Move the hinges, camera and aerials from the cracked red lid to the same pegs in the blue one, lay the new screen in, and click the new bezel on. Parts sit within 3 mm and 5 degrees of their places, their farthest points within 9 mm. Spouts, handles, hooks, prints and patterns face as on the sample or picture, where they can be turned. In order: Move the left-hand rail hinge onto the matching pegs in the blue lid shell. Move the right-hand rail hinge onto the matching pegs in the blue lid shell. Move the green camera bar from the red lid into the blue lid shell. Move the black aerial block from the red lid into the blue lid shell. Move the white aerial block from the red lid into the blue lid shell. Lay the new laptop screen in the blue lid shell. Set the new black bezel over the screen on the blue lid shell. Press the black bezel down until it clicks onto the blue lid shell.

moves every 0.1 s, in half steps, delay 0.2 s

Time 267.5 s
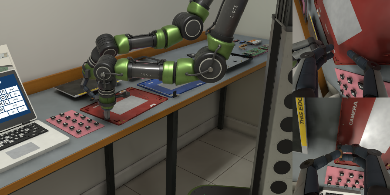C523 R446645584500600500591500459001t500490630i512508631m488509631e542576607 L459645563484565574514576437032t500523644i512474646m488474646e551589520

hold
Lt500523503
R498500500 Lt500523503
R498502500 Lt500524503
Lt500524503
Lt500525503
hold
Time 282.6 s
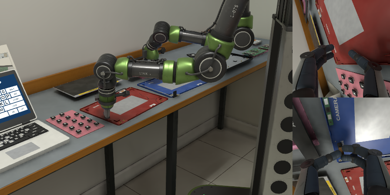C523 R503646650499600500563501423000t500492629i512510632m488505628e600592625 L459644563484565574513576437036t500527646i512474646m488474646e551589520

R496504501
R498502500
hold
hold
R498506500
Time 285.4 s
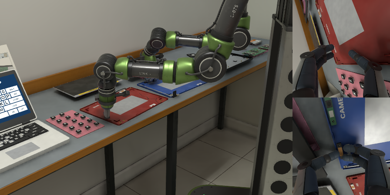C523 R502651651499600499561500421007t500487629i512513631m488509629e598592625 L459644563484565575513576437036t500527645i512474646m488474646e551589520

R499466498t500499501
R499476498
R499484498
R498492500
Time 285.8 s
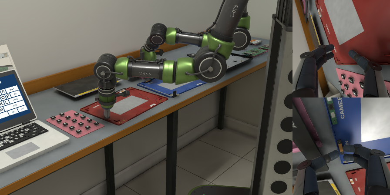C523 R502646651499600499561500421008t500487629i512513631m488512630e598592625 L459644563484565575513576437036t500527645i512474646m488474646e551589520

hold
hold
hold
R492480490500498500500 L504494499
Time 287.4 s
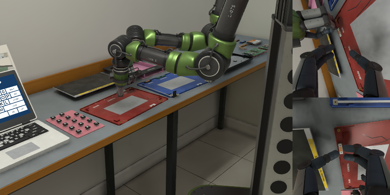C523 R474644619501600501577500436009t500486630i512512631m488512630e572590623 L471636596484565575514576437036t500528646i512474646m488474646e555589527

hold
hold
L502500500
hold
hold
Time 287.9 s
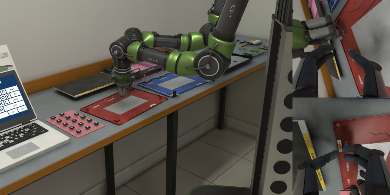C523 R473645618500600500577500436009t500486630i512512631m488512630e572590622 L471637597484564575514577437036t500527646i512474646m488474646e555589528

hold
hold
R504498501
hold
R504498501
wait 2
R502516500500496500500 L502512500
R500532502500494502500 L500524500
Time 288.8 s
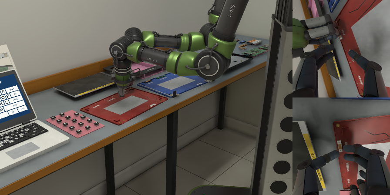C523 R474645618500600500577500436009t500486630i512512631m488512630e572590623 L471637597484564575514577437036t500527646i512474646m488474646e555589528

R501538502 L500534500500498500500
R500534502 L500536500
R502524500 L502526500
R502514500 L502516500
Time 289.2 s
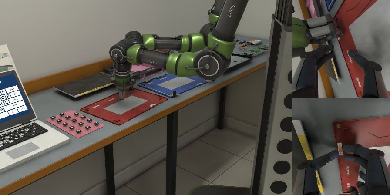C523 R473650618500600500579500438009t500486630i512512631m488512630e573590623 L471642597483564575514577437036t500527646i512474646m488474646e555589528

hold
L502504500
hold
hold
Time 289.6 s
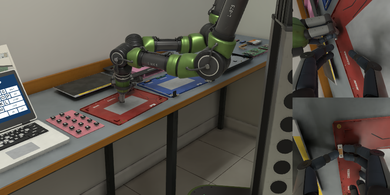C523 R473652618499600500579501438008t500487629i512512631m488512630e573590623 L471644597483564575514577437036t500527646i512474646m488474646e555589528

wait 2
R502502499t500504501i500495500m500495500 L500500500
L498504500
Rt500504501i500494500m500495500 L498508500
Rt500504501i500497500m500499500 L500512498
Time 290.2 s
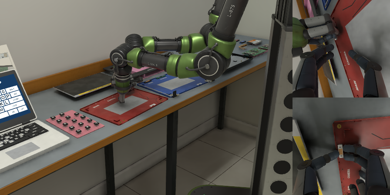C523 R473652619499600500579501438004t500489629i512510631m488510631e572590623 L471644597483564575514577437036t500527646i512474646m488474646e555589528

Rt500502499i500497498m500498499 L502516499t500501500
Rt500506495i500494495m500495496 L502518499
Rt500510492i500491493m500491494 L502516500t500504501
R500500500t500511491i500490493m500491494 Lt500507502
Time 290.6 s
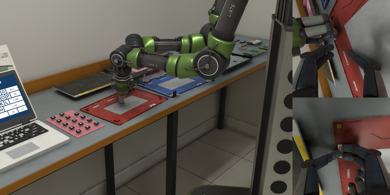C523 R473652618499600500579501438001t500491630i512509632m488509631e572590623 L471645597483564575514577437032t500523644i512474646m488474646e555589528

R500496500t500512492i500490494m500491495 Lt500510503
R500492500 Lt500512503
R500486500 Lt500513503
R500478500 Lt500515503
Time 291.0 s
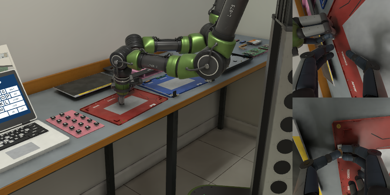C523 R473652618500600500579500438001t500490629i512508631m488509631e572590623 L471646597483565574514576437029t500520643i512474646m488474646e554589528

R500468500 Lt500516504
R502462500 Lt500518504
R502468500 Lt500519504
R500478500 Lt500519504
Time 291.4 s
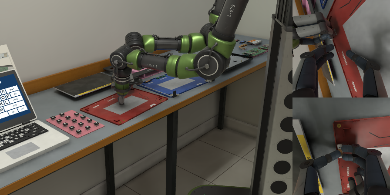C523 R473648618499600500579501438001t500490629i512509631m488509631e572590623 L471646597483564575514576437030t500521644i512474646m488474646e554589528

Lt500520503
Lt500521503
R500498500 Lt500522503
Lt500523503
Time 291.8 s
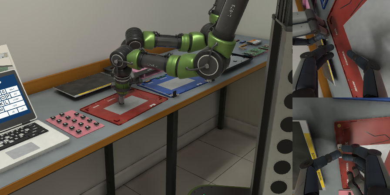C523 R473645618499600500579501438001t500490629i512509631m488509631e572590623 L471646597483564575514576437031t500522644i512474646m488474646e554589528

Lt500523503
Lt500524503
Lt500525503
Lt500525503
R498500500 Lt500526503
hold
Lt500527502
Lt500527502
hold
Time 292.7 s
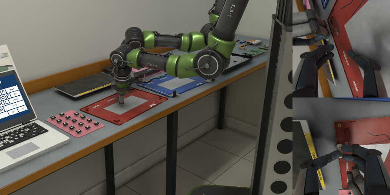C523 R473645618499600500579500438001t500490629i512509631m488509631e572590623 L470645597483564575514577437034t500525645i512474646m488474646e554589528

Lt500528502
hold
R500492500t500510494i500492495m500492496 L503506497t500528502
R500480500t500508495i500493496m500494497 L503482497
R509470490500498500500i500494496 L509462480t500528501
R522466474500494500500t500507496i500495497m500495498 L520450449
R537470455502492500500t500506496 L534452418t500516499
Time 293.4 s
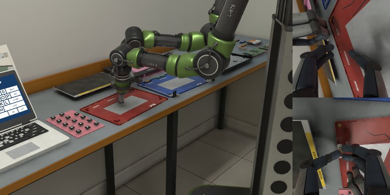C523 R473643619499600500579500438001t500490629i512508631m488509631e572590623 L470643598483564575514577437042t500533647i512474646m488474646e555589528

R551480442502490500500t500506497m500496498 L543462395t500504500
R559490434502490500500 L548472384t500483500
R559498432500490500500t500505497i500496498 L548482378t500477499
R559502432500490500500 L546486377t500480498
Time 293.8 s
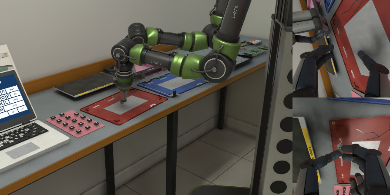C523 R479639611499600501581501442001t500490629i512508631m488509631e578591622 L475636585483564575514577437059t500551647i512474646m488474646e564591522

R559502432500490502500 L546488377
R560502430500490502500 L546486377
R562500430500490502500 L547486378
R559500432500490500500 L547486378
